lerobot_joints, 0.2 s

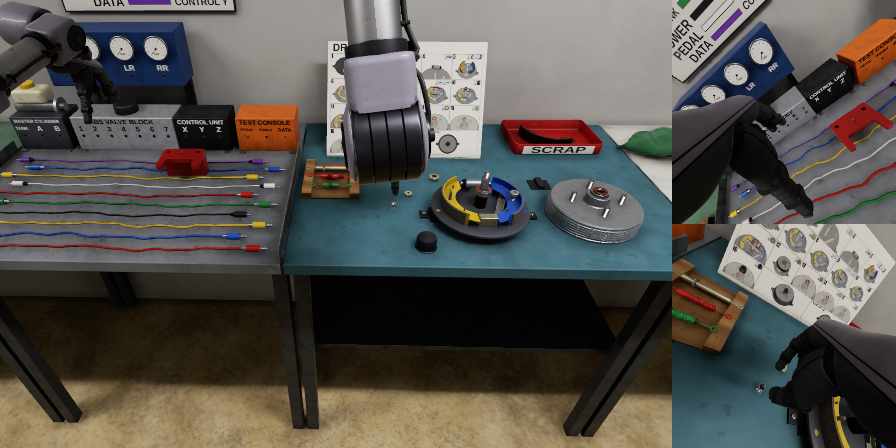R joints -33 7 101 -11 -34 28, 269 -333 65, 0 0 -100, 97 -26 0, 13, tips 15 27 125, 22 65 126, 5 43 75, -11 40 66, -27 38 59. L joints -28 20 129 9 -63 14, 335 328 220, 0 0 -100, -100 0 0, 96, tips 15 12 123, 26 -105 124, 5 -106 125, -16 -106 122, -40 -102 103. Torso joints 706. Base. Camera -586 -227 635, 78 3 -63, 3 -100 -1
{"right_j1.pos": -32.9, "right_j2.pos": 7.0, "right_j3.pos": 101.2, "right_j4.pos": -11.5, "right_j5.pos": -33.7, "right_j6.pos": 28.1, "right_grip.pos": 13, "right_thumb_x.pos": 15.0, "right_thumb_y.pos": 26.8, "right_thumb_z.pos": 124.9, "right_index_x.pos": 22.1, "right_index_y.pos": 65.4, "right_index_z.pos": 125.8, "right_middle_x.pos": 5.0, "right_middle_y.pos": 43.2, "right_middle_z.pos": 74.6, "right_ring_x.pos": -11.3, "right_ring_y.pos": 40.4, "right_ring_z.pos": 65.6, "right_little_x.pos": -27.1, "right_little_y.pos": 37.6, "right_little_z.pos": 59.0, "left_j1.pos": -28.1, "left_j2.pos": 19.8, "left_j3.pos": 128.7, "left_j4.pos": 9.2, "left_j5.pos": -62.5, "left_j6.pos": 13.8, "left_grip.pos": 100, "left_thumb_x.pos": 15.0, "left_thumb_y.pos": 12.0, "left_thumb_z.pos": 123.1, "left_index_x.pos": 25.9, "left_index_y.pos": -105.4, "left_index_z.pos": 124.4, "left_middle_x.pos": 5.0, "left_middle_y.pos": -106.2, "left_middle_z.pos": 125.3, "left_ring_x.pos": -16.1, "left_ring_y.pos": -106.3, "left_ring_z.pos": 121.7, "left_little_x.pos": -39.7, "left_little_y.pos": -102.0, "left_little_z.pos": 103.2, "t1.pos": 705.8, "forward.pos": 0.0, "left.pos": 0.0, "turn_left.pos": 0.0}

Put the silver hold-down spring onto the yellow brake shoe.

{"right_j1.pos": -31.7, "right_j2.pos": 6.7, "right_j3.pos": 97.3, "right_j4.pos": -12.3, "right_j5.pos": -31.0, "right_j6.pos": 28.8, "right_grip.pos": 13, "right_thumb_x.pos": 15.1, "right_thumb_y.pos": 26.8, "right_thumb_z.pos": 124.9, "right_index_x.pos": 21.9, "right_index_y.pos": 65.7, "right_index_z.pos": 125.9, "right_middle_x.pos": 5.0, "right_middle_y.pos": 43.2, "right_middle_z.pos": 74.1, "right_ring_x.pos": -11.4, "right_ring_y.pos": 40.4, "right_ring_z.pos": 65.7, "right_little_x.pos": -27.3, "right_little_y.pos": 37.5, "right_little_z.pos": 59.1, "left_j1.pos": -28.1, "left_j2.pos": 19.8, "left_j3.pos": 128.7, "left_j4.pos": 9.2, "left_j5.pos": -62.6, "left_j6.pos": 13.8, "left_grip.pos": 100, "left_thumb_x.pos": 15.0, "left_thumb_y.pos": 11.9, "left_thumb_z.pos": 123.1, "left_index_x.pos": 25.9, "left_index_y.pos": -105.4, "left_index_z.pos": 124.4, "left_middle_x.pos": 5.0, "left_middle_y.pos": -106.2, "left_middle_z.pos": 125.3, "left_ring_x.pos": -16.1, "left_ring_y.pos": -106.3, "left_ring_z.pos": 121.7, "left_little_x.pos": -39.7, "left_little_y.pos": -102.0, "left_little_z.pos": 103.2, "t1.pos": 705.7, "forward.pos": 0.1, "left.pos": 0.1, "turn_left.pos": 0.0}
